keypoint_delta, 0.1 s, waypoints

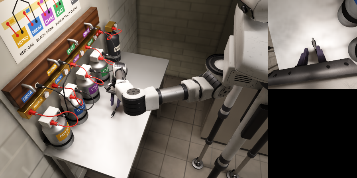R -144 913 743, -17 91 -38, -92 -1 39, 28. Base. Camera 987, -3 73 69, 100 4 0

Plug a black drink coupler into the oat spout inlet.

R490520500 B500500500
